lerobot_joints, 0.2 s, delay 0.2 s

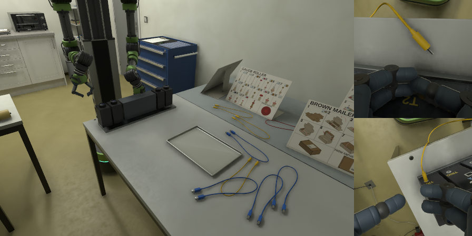R joints -6 -9 113 -33 -104 -84, 411 -228 907, 9 13 -99, 10 98 14, 19, tips 0 -18 130, 12 17 130, -12 18 130. L joints -24 -4 83 -28 -91 -57, 409 117 761, 10 -16 -98, -8 98 -17, 0, tips 0 5 129, 12 -4 130, -12 -4 130. Torso joints 731. Base. Camera 1729 -345 1479, -73 45 -51, 50 86 3
{"right_j1.pos": -5.9, "right_j2.pos": -9.4, "right_j3.pos": 112.5, "right_j4.pos": -33.0, "right_j5.pos": -103.9, "right_j6.pos": -84.3, "right_grip.pos": 15, "right_thumb_x.pos": 0.0, "right_thumb_y.pos": -18.1, "right_thumb_z.pos": 129.6, "right_index_x.pos": 11.5, "right_index_y.pos": 17.5, "right_index_z.pos": 130.5, "right_middle_x.pos": -11.5, "right_middle_y.pos": 17.6, "right_middle_z.pos": 130.5, "left_j1.pos": -23.7, "left_j2.pos": -3.8, "left_j3.pos": 82.6, "left_j4.pos": -28.2, "left_j5.pos": -90.7, "left_j6.pos": -56.7, "left_grip.pos": 0, "left_thumb_x.pos": 0.0, "left_thumb_y.pos": 4.7, "left_thumb_z.pos": 128.5, "left_index_x.pos": 11.5, "left_index_y.pos": -3.8, "left_index_z.pos": 130.4, "left_middle_x.pos": -11.5, "left_middle_y.pos": -4.1, "left_middle_z.pos": 130.4, "t1.pos": 731.3, "forward.pos": 0.0, "left.pos": 0.0, "turn_left.pos": 0.0}

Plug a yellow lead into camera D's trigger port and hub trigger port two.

{"right_j1.pos": -5.9, "right_j2.pos": -9.2, "right_j3.pos": 112.3, "right_j4.pos": -33.0, "right_j5.pos": -104.0, "right_j6.pos": -84.3, "right_grip.pos": 15, "right_thumb_x.pos": 0.0, "right_thumb_y.pos": -18.5, "right_thumb_z.pos": 129.5, "right_index_x.pos": 11.5, "right_index_y.pos": 18.0, "right_index_z.pos": 130.9, "right_middle_x.pos": -11.5, "right_middle_y.pos": 17.0, "right_middle_z.pos": 130.4, "left_j1.pos": -23.1, "left_j2.pos": -3.0, "left_j3.pos": 81.6, "left_j4.pos": -28.3, "left_j5.pos": -90.4, "left_j6.pos": -57.3, "left_grip.pos": 0, "left_thumb_x.pos": 0.0, "left_thumb_y.pos": 4.7, "left_thumb_z.pos": 128.3, "left_index_x.pos": 11.5, "left_index_y.pos": -3.7, "left_index_z.pos": 130.1, "left_middle_x.pos": -11.5, "left_middle_y.pos": -4.1, "left_middle_z.pos": 129.8, "t1.pos": 731.2, "forward.pos": 0.0, "left.pos": 0.0, "turn_left.pos": 0.0}
